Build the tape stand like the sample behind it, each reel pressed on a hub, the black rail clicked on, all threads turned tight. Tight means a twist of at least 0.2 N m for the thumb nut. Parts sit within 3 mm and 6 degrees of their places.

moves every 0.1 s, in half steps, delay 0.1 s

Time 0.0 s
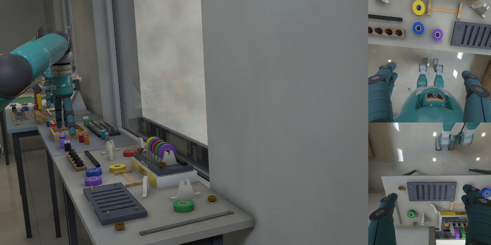C511 R412556559500600501458499591126t500425646i512574647m488574647e405514486 L386548625500600500542499409126t500575645i512426647m488426647e352504691

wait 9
Rt500501500i500499500m500499500 L500500502t500499500i500501500m500501500
Rt500509500i500491500m500491500 L502502514t500491500i500509500m500509500
Rt500512500i500488500m500488500 L506506529t500488500i500512500m500512500
Rt500511500i500489500m500489500 L508514545500498500500t500489500i500511500m500511500
Rt500508499i500490499m500490499 L511520558500494500500t500492500i500511500m500511500
Rt500506500i500489500m500489500 L512524562500494500500t500493500i500511500m500511500
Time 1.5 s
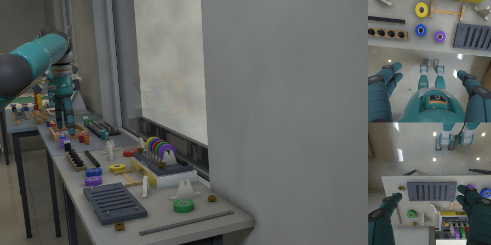C511 R412556559500600501458499591106t500438646i512561647m488561647e405514486 L387550633500600499543499410106t500563646i512439647m488439647e348508697

Rt500506500i500489500m500489500 L512524564500494500500t500494500i500511500m500511500
Rt500506500i500488500m500488500 L512526564502494500500t500494500i500511500m500511500
Rt500507500i500489496m500489496 L512526562502494500500t500494500i500511500m500511500
Rt500508500i500489491m500489491 L513526560500492500500t500493500i500511500m500511500e472516527
Rt500508500i500487485m500487485 L512526562500492500500t500492500i500511500m500511500
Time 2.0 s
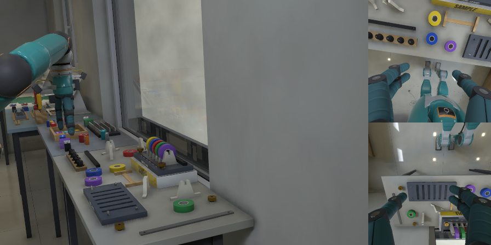C511 R412556559500600501458499591078t500447646i512543645m488543645e405514486 L391557650500600500549500413080t500553646i512456647m488456647e341514706

Rt500509497i500489488m500489488 L512526562500492500500t500491500i500512500m500512500
Rt500509493i500489493m500489493 L512528562500492500500t500491500i500512500m500512500
Rt500509489i500491497m500491497 L512528562502492500500t500491500i500512500m500512500
Rt500512487i500497499m500497499 L513526560502492500500t500490500i500506500m500506500
Rt500511490i500497499m500497499 L513526560500492500500t500489500i500506500m500506500
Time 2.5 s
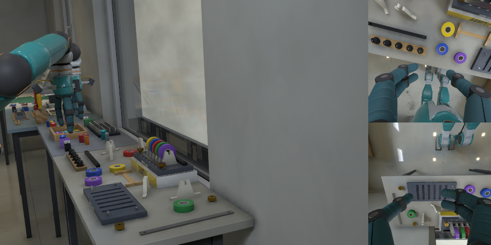C511 R412556559500600501458499591044t500464635i512525631m488525631e405513486 L395566669500600500556500417048t500538646i512473647m488473647e335519712

Rt500509495i500498500m500498500 L511528560500492500500t500488500
Rt500506498 L510528562500492498500t500496499i500505499m500505499
Rt500498503i500499500m500499500 L512528562500492500500t500483495i500514496m500514496
Rt500503500 L513528560502492500500t500496499i500502499m500502499e487506506
L513528560502490500500t500486496i500508497m500508497e487506506
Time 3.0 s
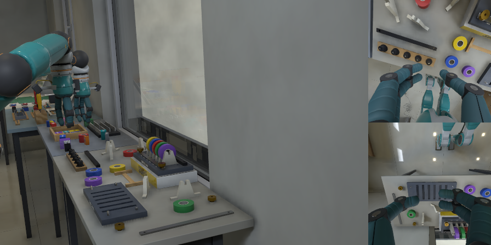C511 R412556559500600501458499591035t500472631i512524631m488524631e405514486 L398573684500600499562500421022t500523644i512483645m488483645e330524715

L512526562500490500500t500503502i500493502m500493502
L512528562500492500500
L511530560500492500500
L511530560502492498500
L513530560502492498500i500499500m500499500
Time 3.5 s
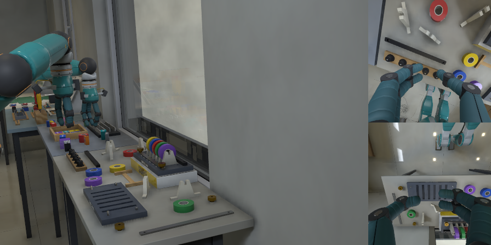C511 R412556559500600501458499591031t500475630i512524631m488524631e405514486 L402581703500600500569500427029t500524645i512477647m488477647e328528717

L513528560500492500500
L513528560500494500500
L511530560500494500500
L511530558502492500500
L513530558502492500500
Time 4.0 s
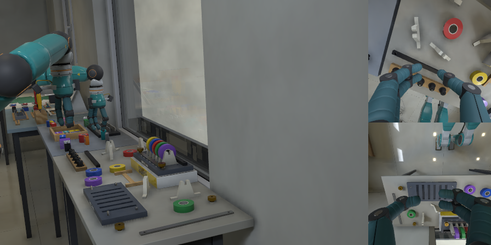C511 R412556559500600501458499591031t500475630i512524631m488524631e405514486 L405589718500600499573500432030t500524645i512477647m488477647e331532717

L513530560500494498500
L511532558500494500500
L509530554
L510528546502496500500
L508522533
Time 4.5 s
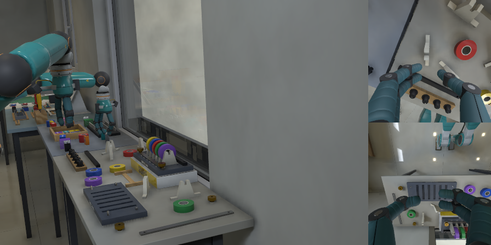C511 R412556559500600501458499591031t500475630i512524631m488524631e405514486 L408597734499600500577500436030t500524645i512477647m488477647e337538716

L503516521
L501508510
hold
hold
L504508501t500497500i500503500m500503500
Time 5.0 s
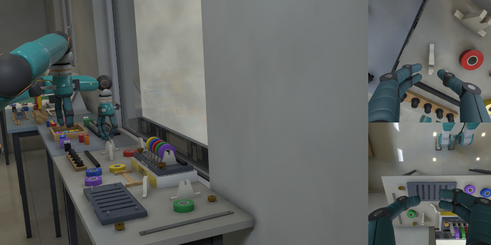C511 R412556559500600501458499591031t500475630i512524631m488524631e405514486 L409600738499600500577501436030t500524645i512477647m488477647e338539715

L508516501t500495499i500504499m500504499
L508526501t500498500i500503500m500503500
L506532501t500493498i500505499m500505499
L502528500t500501500i500500501m500500501
L502518500
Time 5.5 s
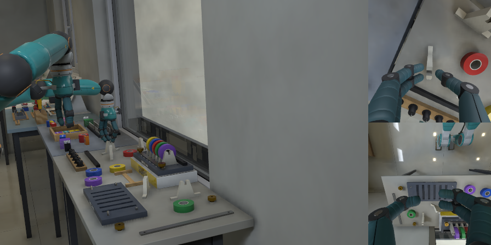C511 R412556559500600501458499591031t500475630i512524631m488524631e405514486 L411607738499600500577501436019t500518644i512482646m488482646e340542714

L500508500t500503501
Li500499500m500499500
hold
Lt500497501i500505500m500505500
Lt500496500
Lt500495500i500506500m500506500
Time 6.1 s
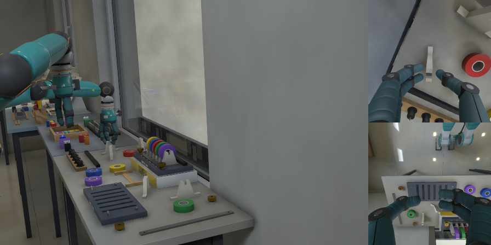C511 R412556559500600501458499591031t500475630i512524631m488524631e405514486 L411608738500600500577501436018t500519646i512483647m488483647e340543714

Lt500494500i500506500m500506500
Lt500495500i500506500m500506500
Lt500495500i500506500m500506500
Lt500499499i500502499m500502499
Lt500491496i500507497m500507497
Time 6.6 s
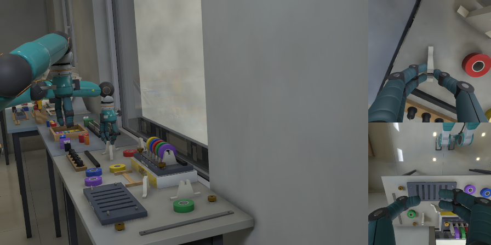C511 R412556559500600501458499591031t500475630i512524631m488524631e405514486 L411607738500600500577501436009t500515646i512489648m488489648e340543714

Lt500483492i500512494m500512494
Lt500478489i500517492m500516492
hold
hold
L490476497i500517492m500515493
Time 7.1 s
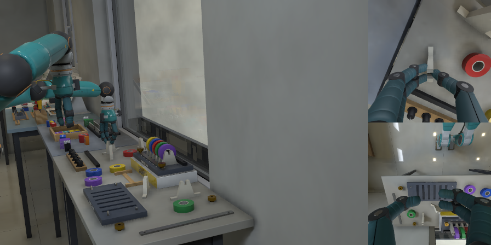C511 R412556559500600501458499591031t500475630i512524631m488524631e405514486 L411608738500600500577501436005t500512645i512489647m488490646e340543714

L479450489e466468512
L458428481e443450517
L439416470
L433414469498498498500
L437430472
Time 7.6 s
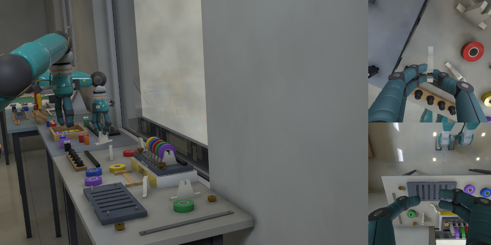C511 R412556559500600501458499591031t500475630i512524631m488524631e405514486 L400591733500600501577500437005t500512645i512489647m488490646e324531719

L452448478
L470464484
L485482492
hold
hold
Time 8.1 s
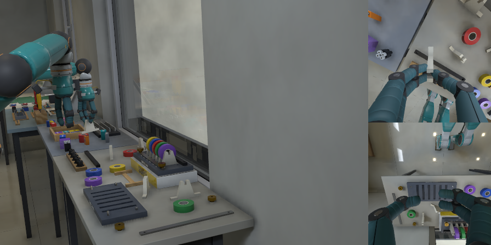C511 R412556559500600501458499591031t500475630i512524631m488524631e405514486 L390580729501600500578499437005t500512645i512489647m488490646e316528720

hold
B502498496
B509492486
B519484471
B528476458
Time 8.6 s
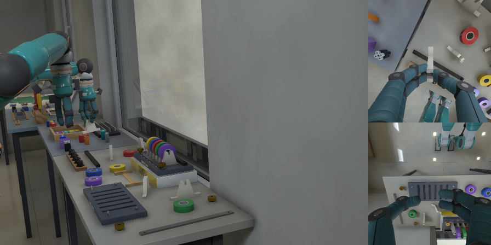C511 R414555555501600501461500592031t500475630i512524631m488524631e406514481 L397580726501600499576499435005t500512645i512489647m488490646e327528718

B533471450
L502500498 B535469446
B535469447
B531473453
B524479463
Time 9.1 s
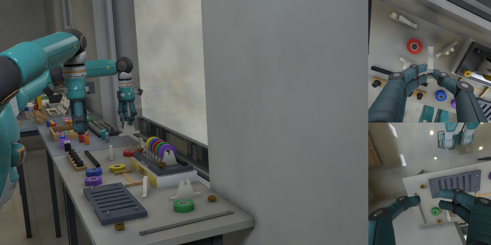C511 R431556526500600501479499598031t500475630i512524631m488524631e408514455 L447580697500600500562500421005t500512645i512489647m488490646e377528703

B514487476
hold
hold
hold
hold
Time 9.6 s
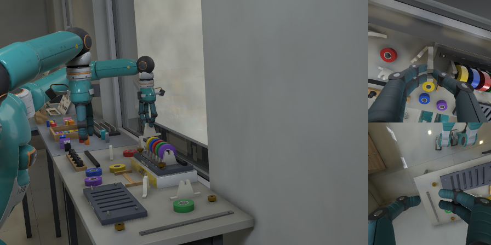C511 R434556517500600501485499599031t500475630i512524631m488524631e407514449 L460580686500600500557499418005t500512645i512489647m488490646e386528699

hold
Li500518491
hold
hold
hold
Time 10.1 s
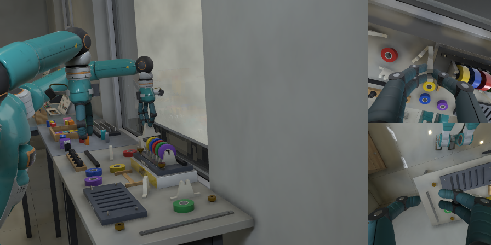C511 R434556517500600501485499599031t500475630i512524631m488524631e407514449 L460580686500600500557499418005t500512645i512489647m488490646e386528699

Rt500504500i500496500m500496500 L500476488
Rt500505498i500496499m500496499 L498454469500502500500
Rt500502500i500497500m500497500 L495452431500504500500
Rt500504497i500495498m500495498 L491462398500504500500
Rt500510495i500490496m500490496 L489476380500506500500
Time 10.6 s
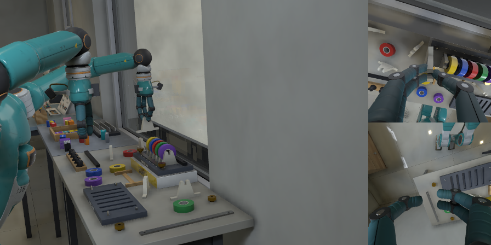C511 R434556517500600501485499599023t500479629i512520630m488520630e407514449 L459571672501600500555499417005t500512645i512489647m488490646e389525696

Rt500501500i500498500m500498500 L487488377500506500500e536484474
Rt500496503i500503502m500503502 L488498375500506500500e542486469
L488506373500506500500e547492466
Ri500504501m500504501 L488512375500508500500e552492458
L487514377500508502500
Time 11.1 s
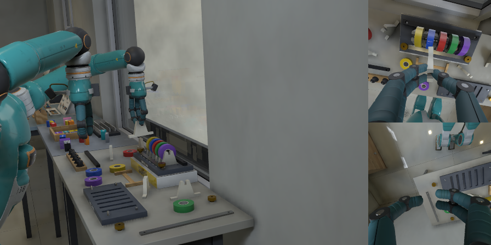C511 R434556517500600501485499599023t500479630i512519630m488519630e407514449 L455571634500600501549501413005t500512645i512489647m488490646e400522688

L489516378500508500500
L490520376500508500500
L489522378500506500500
L487524377498506500500e554496424
L487526379498508500500
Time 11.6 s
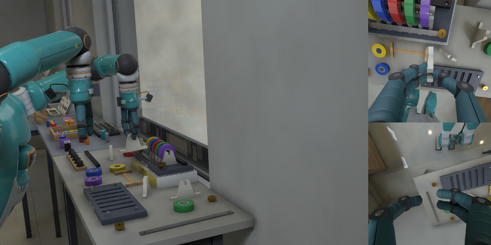C511 R434556517500600501485499599025t500478630i512520630m488520630e407514449 L451577603500600502544501410005t500512645i512489647m488490646e417522669

L489530380500508500500
L489534382500508500500
L489536382500506500500
L489542382500506500500t500480490m500514494
L488548386498506500500e523520398
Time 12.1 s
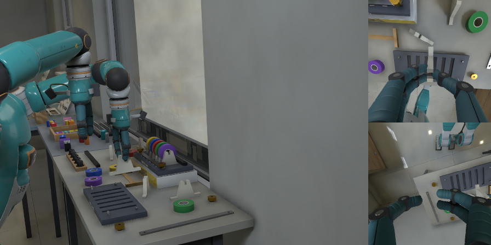C511 R434556517500600501485499599025t500478630i512520630m488520630e407514449 L448586570500600503537502407005t500512645i512489647m488490646e429526641

L489554400498506500500
L492554420
L496550451
L498542482
L499524496
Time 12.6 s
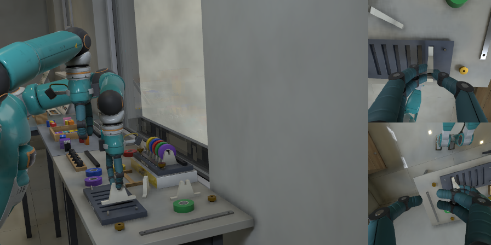C511 R434556517500600501485499599025t500478630i512520630m488520630e407514449 L446600552500600502535502406005t500512645i512489647m488490646e431533624

hold
hold
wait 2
L502504500502502500500
L502510500502502502500
L502512500
